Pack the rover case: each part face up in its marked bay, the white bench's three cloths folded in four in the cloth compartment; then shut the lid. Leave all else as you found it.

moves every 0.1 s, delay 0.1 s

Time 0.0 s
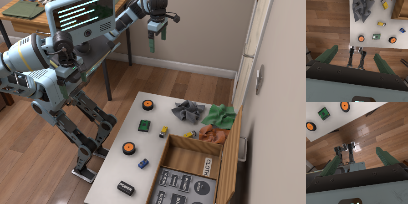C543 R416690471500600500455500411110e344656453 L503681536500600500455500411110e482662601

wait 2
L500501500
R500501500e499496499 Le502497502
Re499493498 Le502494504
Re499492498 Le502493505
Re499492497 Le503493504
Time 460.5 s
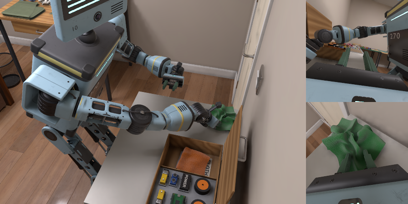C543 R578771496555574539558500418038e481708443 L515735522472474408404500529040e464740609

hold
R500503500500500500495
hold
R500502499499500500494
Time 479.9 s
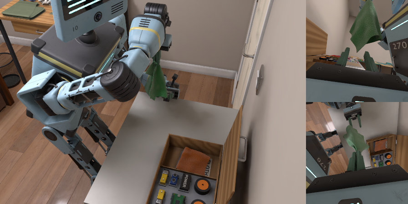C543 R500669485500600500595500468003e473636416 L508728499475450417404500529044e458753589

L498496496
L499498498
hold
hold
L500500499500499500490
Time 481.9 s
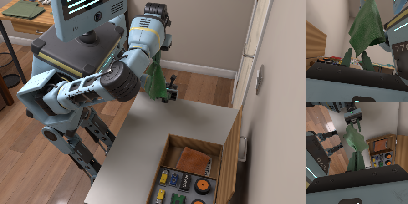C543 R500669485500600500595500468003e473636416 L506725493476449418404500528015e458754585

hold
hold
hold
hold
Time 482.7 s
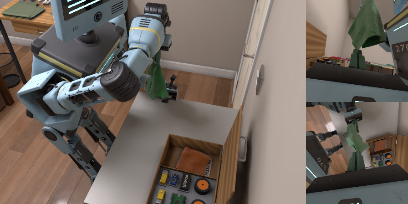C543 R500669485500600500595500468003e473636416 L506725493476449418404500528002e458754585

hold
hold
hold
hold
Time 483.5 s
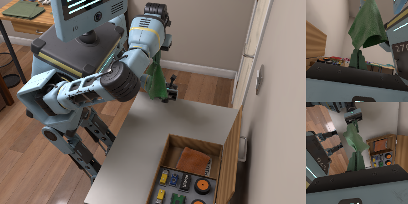C543 R500669485500600500595500468003e473636416 L506725493476449418404500528002e458754585

R499502499 L501498502505500499500
R499503499 L503496502509501499500
R499504498 L503495503512501498500
R499504498 L504494504514500498500e517484526
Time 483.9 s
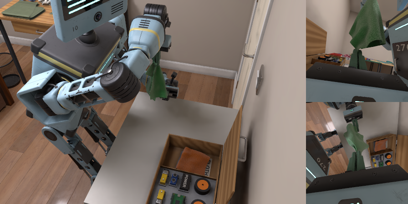C543 R500670485500600500595500468003e473636415 L506724494474458413404499529002e460752589

R499505498500500501500 L504494505515500498500e519481528
R498505499 L504494505515501498500e520479526
R498505499 L504494505515501498500
R498504498 L504494506516500497500
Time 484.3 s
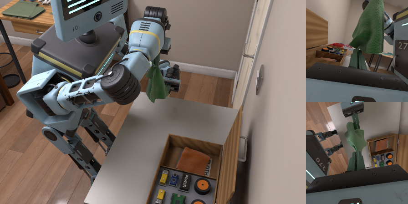C543 R499673484500600500595500468003e473638414 L508721497472482406404495529002e470742603

R498505498 L504495506516500497500
R499505498 L504494506515500498500
R499505498 L504494506515500499500
R498504498 L502493508515500500500
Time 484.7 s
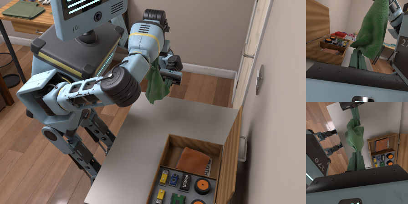C543 R499674483500600500595500468003e473639412 L510718499472503404404492528002e477733609

R498504498 L501491509516498501500
R498505498499499500500 L501490509516497501500
R498505498 L501491509515497501500
R499504499500500500500 L500491509515498502500
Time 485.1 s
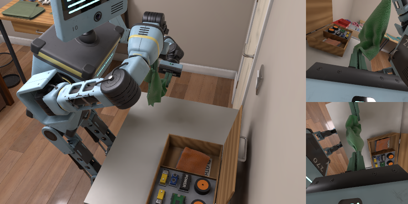C543 R498677482500600499595500468003e473640411 L511714503475528407403484521002e486717618

R499504499 L500490509515498502500
R498504498 L501490510515497502500
R498504498 L500490510515497502500
R498505498 L500490511515497502500
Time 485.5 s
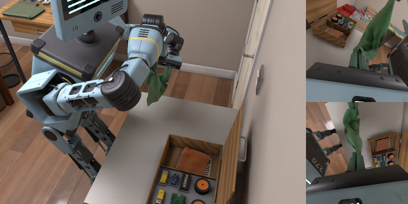C543 R497679481500600500595500468003e473641410 L511710508478548415403478512002e491707620

R499505498 L500490511515497502500
R499504498 L500490511516497502500
R498504498 L500490510516497502500
R498505498 L500490510515496502500
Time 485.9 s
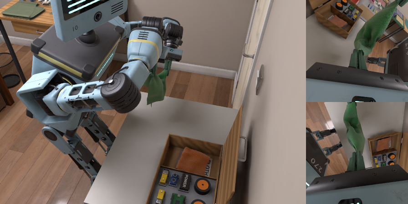C543 R496681481500600500595500468003e473642409 L511705512480567428404473502002e497700618

R499505498 L500490510514495502500
R499504499 L500490509514494501500
R498504499 L499490508514493500500
R498505498 L499490508514492500500
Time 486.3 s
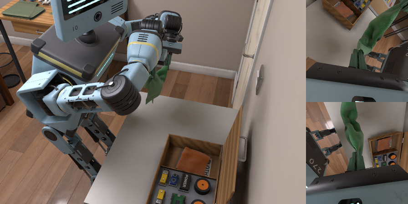C543 R496683480500600500595500468003e473643408 L511701517485581443404473487002e503693614

R499505498 L499491508513492500500
R499505498 L499491507513492500500
R498505499 L499490508514492500500
R498505499e499500498 L499490508513492500500
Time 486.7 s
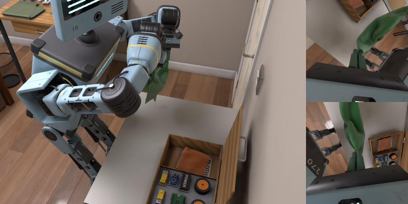C543 R495685479500600500595500468003e473644406 L511696520492591459407478470002e509687608

R499505499e498499498 L499490508513492500500e510480488
R499504499 L499490508514492500500e509474490
R499505498 L498489508513492500500e507472490
R499505498 L498490508513492500500e505472492
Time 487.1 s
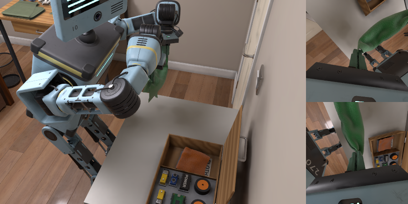C543 R495687479500600500595500468003e473644405 L510692524496597477412486455002e513676603

R498504499 L499491507512492500500e503473494
R499503499 L499493505508495500500e502482495
R500502499 L499496503505497500500e501489497
L500498502e499491499
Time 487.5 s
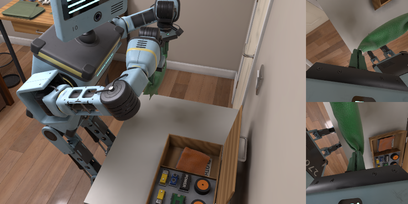C543 R494689478500600500595500468003e473645405 L510689526498600491416493446002e514668601

L500499501501499500500e498493502
Le498495502
hold
hold
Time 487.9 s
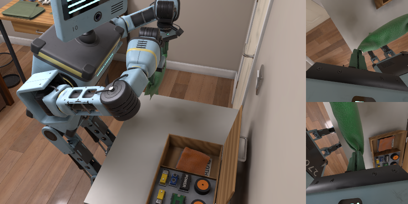C543 R494689478500600500595500468003e473645405 L510689526498600491416493446002e513665602

hold
hold
hold
hold
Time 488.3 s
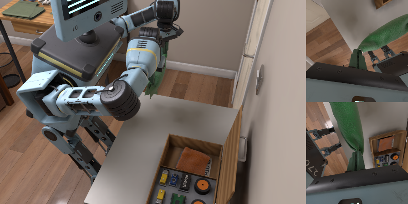C543 R494689478500600500595500468003e473645405 L510689526498600491416493446002e513665602

hold
R500503501502500500500
R501507503504499499500
R502512505508499497500
R502516507511499496500
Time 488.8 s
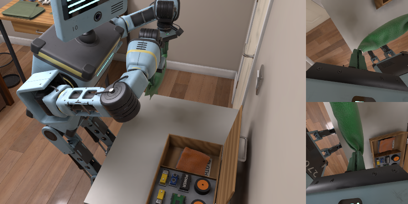C543 R494691479501600504595500469003e473648402 L510689526498600491416493446002e513665602

R502519507513499496500
R503521507513499496500
R503521508514499496500
R503520508514499496500
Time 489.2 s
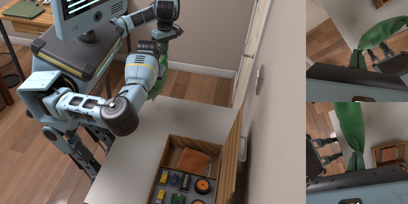C543 R496699482507597523595500470003e472659394 L510689526498600491416493446002e513665602

R503519508513499496500e493523483
R502518507513499496537
R502517505513500496500
R502515503513500496500
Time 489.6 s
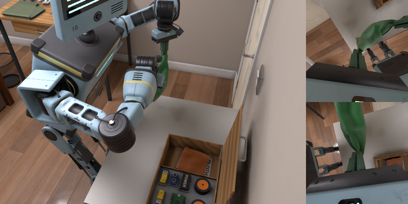C543 R497707485512591540596500471010e469667389 L510689526498600491416493446002e513665602

R501513502512500496500
R500512501512500496500
R500511500512500497500
R501511499512500497500
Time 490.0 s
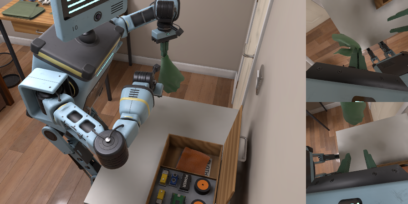C543 R498714486518579559596500471040e462681381 L510689526498600491416493446002e513665602

R501512499513500496500
R500514499513500496500
R500514498514500496500
R500514498514500496500
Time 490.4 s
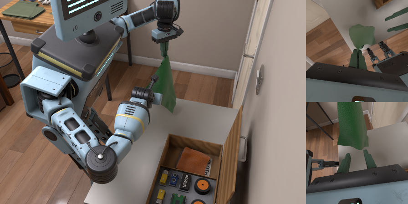C543 R498719486522565573596500471040e453693375 L510689526498600491416493446002e513665602

R500514498514500496500
R500514498513500496500e480519493
R500513498513500496500
R500513498514500496500
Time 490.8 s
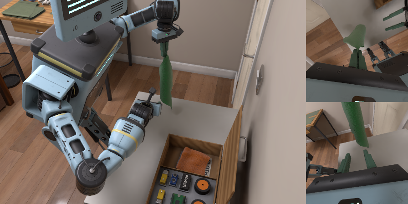C543 R498726485525547585596500472040e443702372 L510689526498600491416493446002e513665602

R500514497514501496500
R501514496513501496500
R501514497513500496500
R500514497513500496500
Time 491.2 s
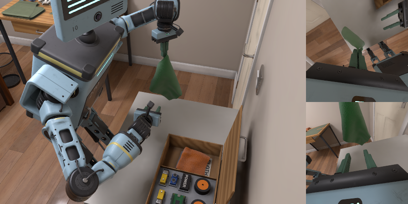C543 R498731484527527592596500471040e433715373 L510689526498600491416493446002e513665602

R499513497513500496500
R500512497512500496500
R500509498509501497500
R500505499506501498500
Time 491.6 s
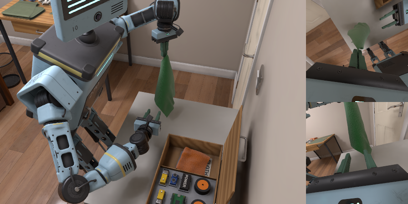C543 R498737482528508596596501472040e422731380 L510689526498600491416493446002e513665602

hold
hold
R500500500
hold
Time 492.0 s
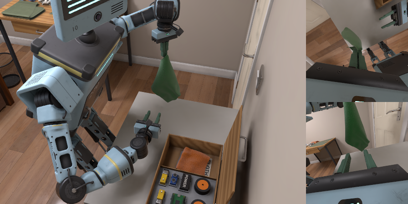C543 R498738482529504596596500471040e421732382 L510689526498600491416493446002e513665602

hold
hold
hold
hold
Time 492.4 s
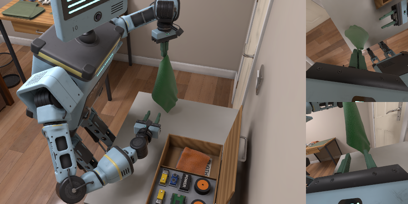C543 R498738482529504596596500471040e421732382 L510689526498600491416493446002e513665602

hold
hold
hold
hold
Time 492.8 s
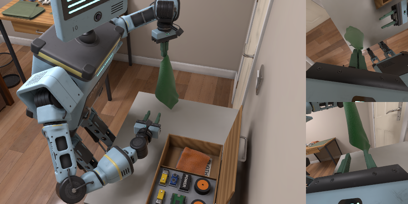C543 R498738482529504596596500471040e421732382 L510689526498600491416493446002e513665602

hold
hold
hold
hold
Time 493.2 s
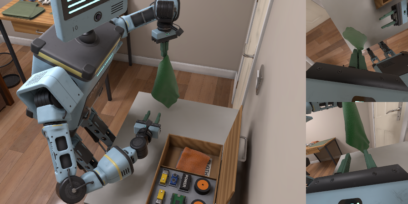C543 R498738482529504596596500471040e421732382 L510689526498600491416493446002e513665602

hold
hold
hold
hold
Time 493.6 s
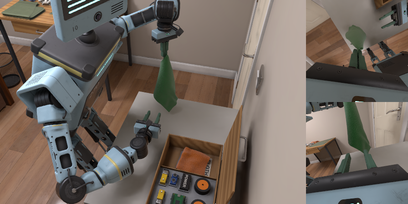C543 R498738482529504596596500471040e421732382 L510689526498600491416493446002e513665602

hold
hold
hold
hold
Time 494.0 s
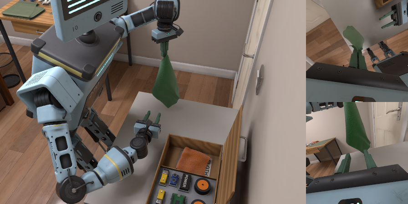C543 R498738482529504596596500471040e421732382 L510689526498600491416493446002e513665602

hold
hold
hold
hold
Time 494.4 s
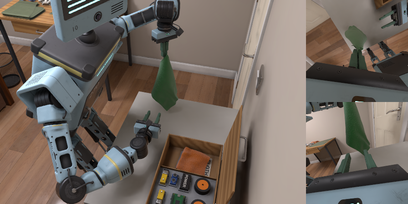C543 R498738482529504596596500471040e421732382 L510689526498600491416493446002e513665602

hold
hold
hold
hold
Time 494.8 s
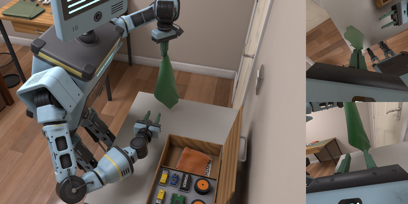C543 R498738482529504596596500471040e421732382 L510689526498600491416493446002e513665602

hold
hold
hold
hold
